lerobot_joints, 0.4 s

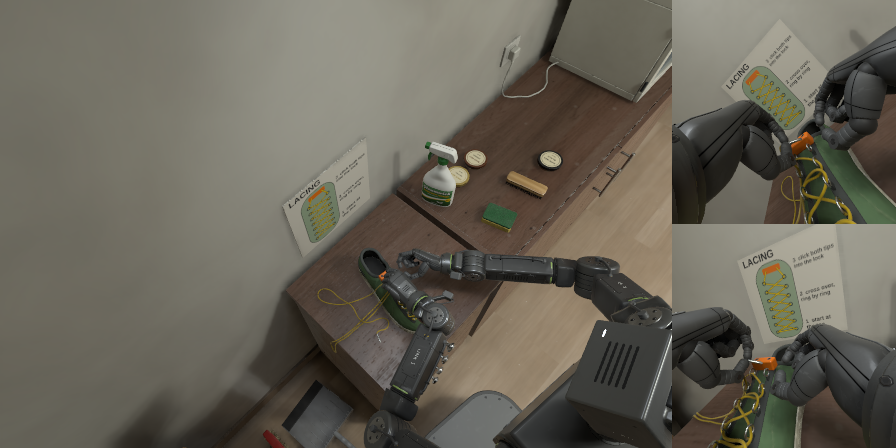R joints 31 35 -57 87 46 0 58, 572 -35 114, 20 88 -43, 95 -6 30, 5, tips 14 27 91, 15 52 92, 5 36 62, -8 34 55, -18 33 50. L joints 34 16 -66 99 -33 -75 75, 567 9 132, 60 7 -80, -80 -4 -60, 0, tips 15 -32 90, 16 -43 91, 6 -38 54, -9 -35 48, -18 -34 44. Torso joints 779. Base. Camera 193 322 1295, 46 -22 -86, -59 -80 -10
{"right_j1.pos": 31.2, "right_j2.pos": 34.7, "right_j3.pos": -57.2, "right_j4.pos": 87.4, "right_j5.pos": 46.1, "right_j6.pos": 0.0, "right_j7.pos": 58.1, "right_grip.pos": 6, "right_thumb_x.pos": 14.4, "right_thumb_y.pos": 27.0, "right_thumb_z.pos": 90.9, "right_index_x.pos": 15.4, "right_index_y.pos": 52.1, "right_index_z.pos": 91.6, "right_middle_x.pos": 4.8, "right_middle_y.pos": 36.2, "right_middle_z.pos": 61.8, "right_ring_x.pos": -8.2, "right_ring_y.pos": 33.7, "right_ring_z.pos": 55.5, "right_little_x.pos": -17.7, "right_little_y.pos": 32.9, "right_little_z.pos": 49.8, "left_j1.pos": 34.2, "left_j2.pos": 15.9, "left_j3.pos": -65.9, "left_j4.pos": 99.0, "left_j5.pos": -33.5, "left_j6.pos": -74.7, "left_j7.pos": 74.7, "left_grip.pos": 0, "left_thumb_x.pos": 14.9, "left_thumb_y.pos": -32.0, "left_thumb_z.pos": 90.0, "left_index_x.pos": 15.9, "left_index_y.pos": -43.4, "left_index_z.pos": 91.5, "left_middle_x.pos": 5.7, "left_middle_y.pos": -37.8, "left_middle_z.pos": 54.3, "left_ring_x.pos": -8.7, "left_ring_y.pos": -35.1, "left_ring_z.pos": 48.4, "left_little_x.pos": -18.0, "left_little_y.pos": -34.5, "left_little_z.pos": 43.9, "t1.pos": 778.9, "forward.pos": 0.0, "left.pos": 0.0, "turn_left.pos": 0.0}

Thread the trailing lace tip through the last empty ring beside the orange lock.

{"right_j1.pos": 31.3, "right_j2.pos": 34.7, "right_j3.pos": -57.3, "right_j4.pos": 87.3, "right_j5.pos": 46.2, "right_j6.pos": 0.0, "right_j7.pos": 58.2, "right_grip.pos": 6, "right_thumb_x.pos": 14.4, "right_thumb_y.pos": 27.0, "right_thumb_z.pos": 90.9, "right_index_x.pos": 15.4, "right_index_y.pos": 52.1, "right_index_z.pos": 91.6, "right_middle_x.pos": 4.7, "right_middle_y.pos": 36.2, "right_middle_z.pos": 61.9, "right_ring_x.pos": -8.2, "right_ring_y.pos": 33.7, "right_ring_z.pos": 55.5, "right_little_x.pos": -17.5, "right_little_y.pos": 32.9, "right_little_z.pos": 50.5, "left_j1.pos": 32.5, "left_j2.pos": 11.2, "left_j3.pos": -64.0, "left_j4.pos": 95.5, "left_j5.pos": -38.9, "left_j6.pos": -79.9, "left_j7.pos": 68.0, "left_grip.pos": 0, "left_thumb_x.pos": 15.4, "left_thumb_y.pos": -35.2, "left_thumb_z.pos": 88.6, "left_index_x.pos": 16.7, "left_index_y.pos": -40.2, "left_index_z.pos": 89.6, "left_middle_x.pos": 5.7, "left_middle_y.pos": -37.8, "left_middle_z.pos": 54.2, "left_ring_x.pos": -8.9, "left_ring_y.pos": -35.3, "left_ring_z.pos": 48.1, "left_little_x.pos": -17.7, "left_little_y.pos": -34.4, "left_little_z.pos": 43.9, "t1.pos": 779.4, "forward.pos": 0.0, "left.pos": 0.1, "turn_left.pos": 0.0}
